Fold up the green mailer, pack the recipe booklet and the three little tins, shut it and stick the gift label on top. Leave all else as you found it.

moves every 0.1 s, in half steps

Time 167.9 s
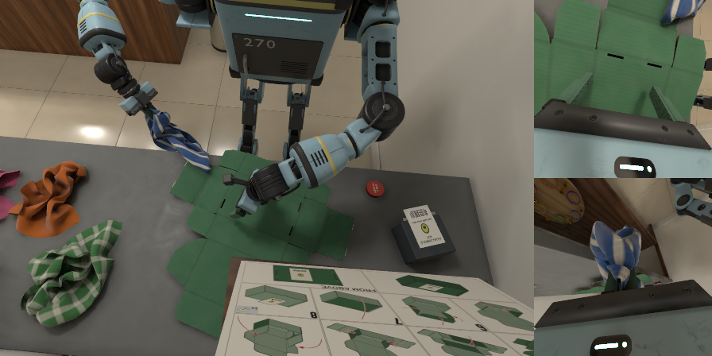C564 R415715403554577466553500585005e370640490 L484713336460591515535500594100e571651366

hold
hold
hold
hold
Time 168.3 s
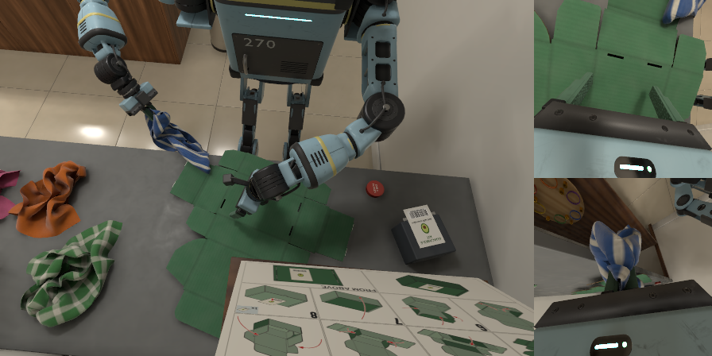C564 R415715403554577466553500585005e370640490 L484713336460591515535500594100e571651366

hold
hold
hold
hold
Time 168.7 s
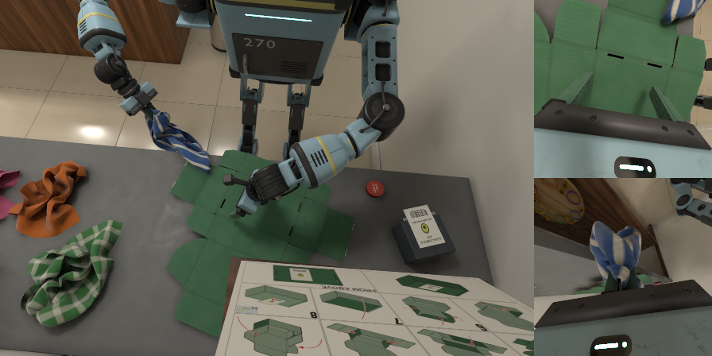C564 R415715403554577466553500585005e370640490 L484713336460591515535500594100e571651366

hold
hold
hold
hold
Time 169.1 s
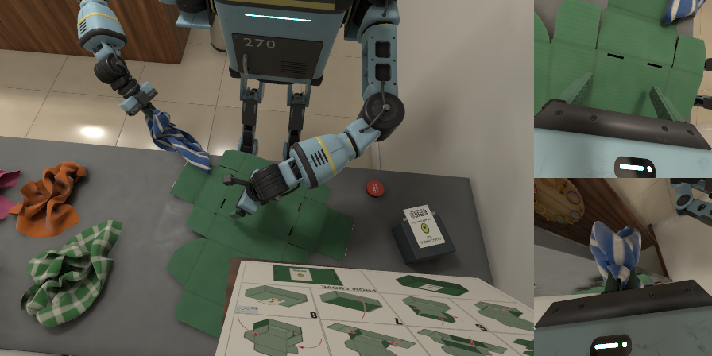C564 R415715403554577466553500585005e370640490 L484713336460591515535500594100e571651366

hold
hold
L498530502
R498500502 L497558507500498500500
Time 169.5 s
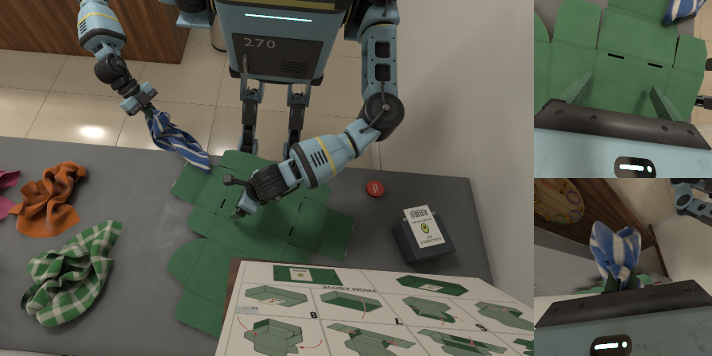C564 R415715403554577466553500585005e370640490 L484715336460591515535500594100e571652367

R486506514 L499556506
R474510527 L500536500
R469508532 L500530502
R468504528 L500536502
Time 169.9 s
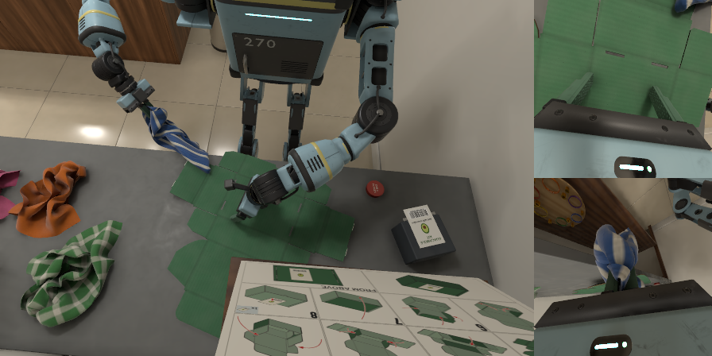C564 R411717408554577466553500585005e373640495 L483723336459590514534500594099e570656368

R473502521 L500538502
R480500515
hold
R494500499
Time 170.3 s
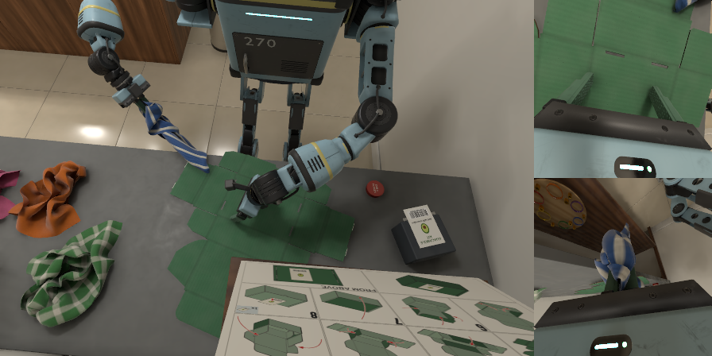C564 R407717412554577466553500585005e375640499 L483723336459590514534500594099e570657368

hold
hold
hold
hold
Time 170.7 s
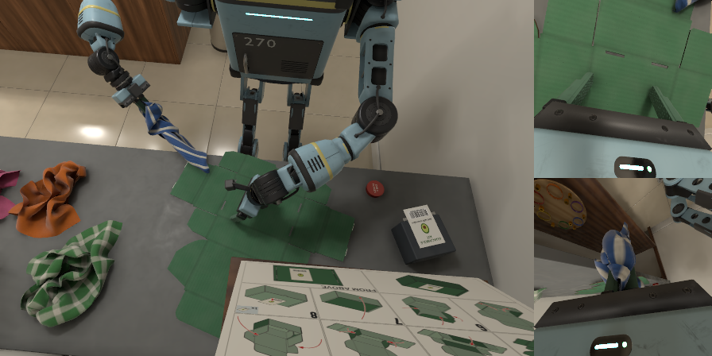C564 R407717412554577466553500585005e375640499 L483723336459590514534500594099e570657368

hold
hold
hold
hold
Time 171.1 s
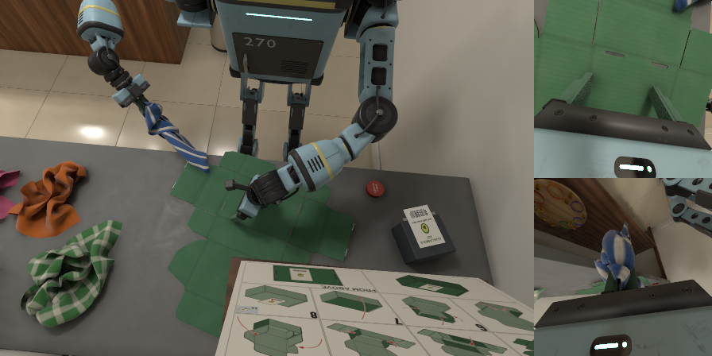C564 R407717412554577466553500585005e375640499 L483723336459590514534500594099e570657368

hold
hold
hold
hold
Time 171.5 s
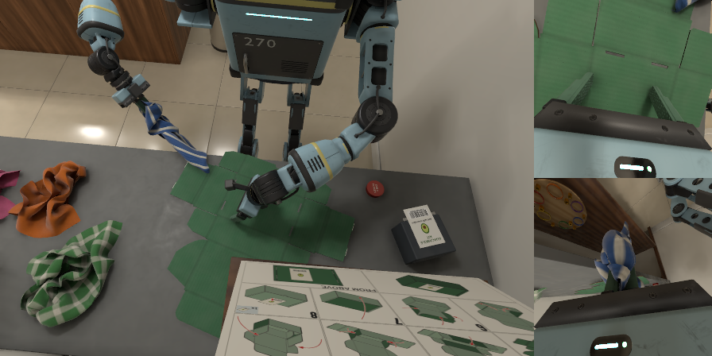C564 R407717412554577466553500585005e375640499 L483723336459590514534500594099e570657368

hold
hold
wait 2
R487502506e508506513
R476502516e514506522
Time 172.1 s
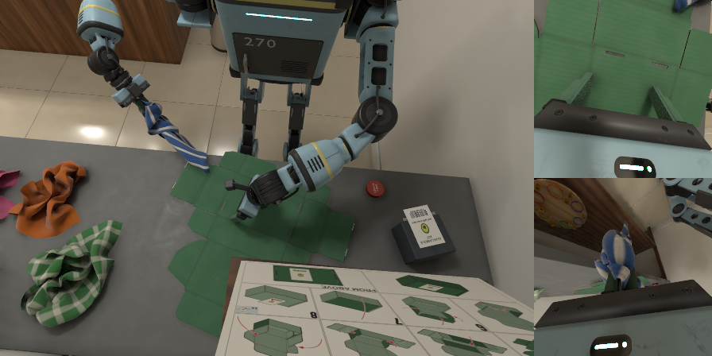C564 R406717413554577466553501585005e375640500 L483723336459590514534500594099e570657368

R471502523e516504526
R473500521
R482500511
hold
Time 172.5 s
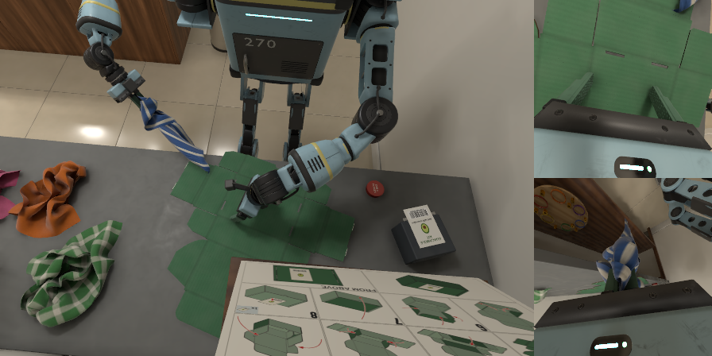C564 R402717417554576465553501585005e378641505 L483723336459590514534500594099e570657368

R494502499
hold
hold
hold
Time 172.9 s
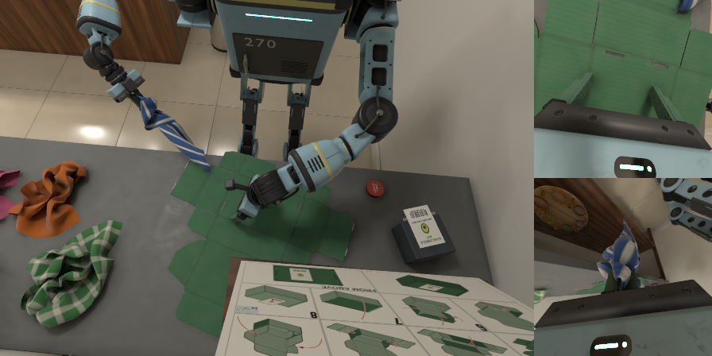C564 R402717417554577465553501585005e378641505 L483723336459590514534500594099e570657368

hold
hold
hold
hold
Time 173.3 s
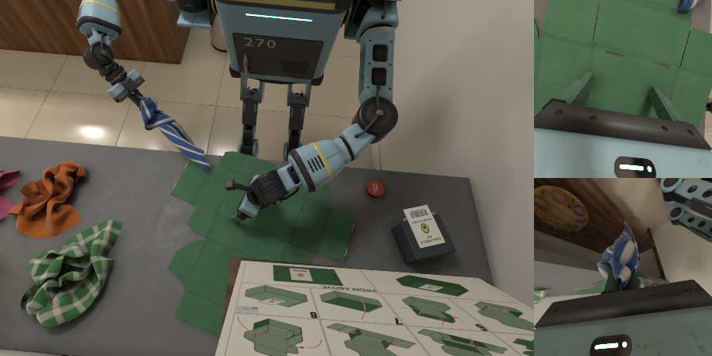C564 R402717417554577465553501585005e378641505 L483723336459590514534500594099e570657368

hold
hold
hold
hold
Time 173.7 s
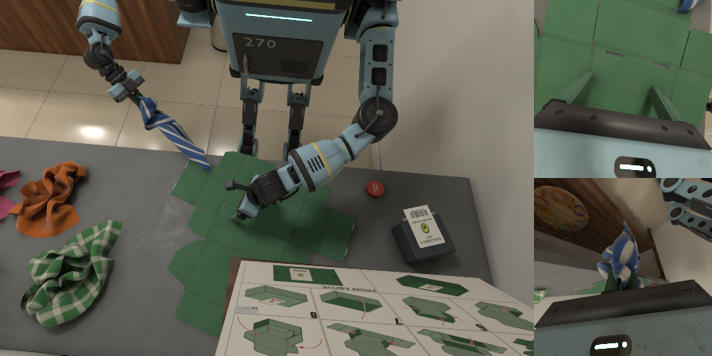C564 R402717417554577465553501585005e378640505 L483723336459590514534500594099e570657368

hold
hold
hold
hold
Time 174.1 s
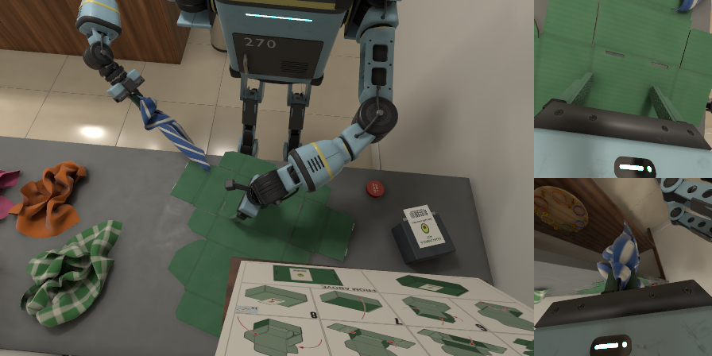C564 R402717417554577465553501585005e378640505 L483723336459590514534500594099e570657368

hold
hold
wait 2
R496502499
R490502504 L500542502
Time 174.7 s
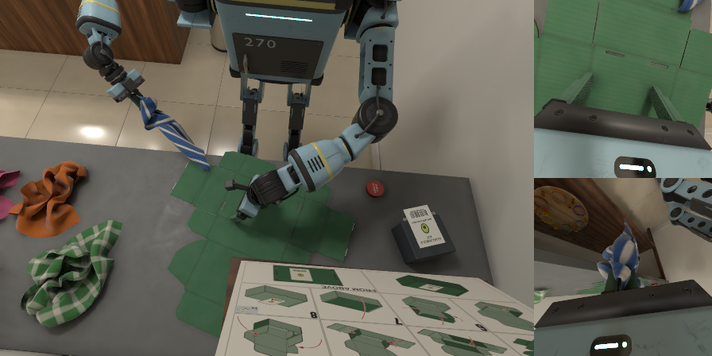C564 R402717417554577465553501585005e378640505 L483723336459590514534500594099e570657368

R485502509 L500544502
R482502511
R482502511502500500500
R487502506
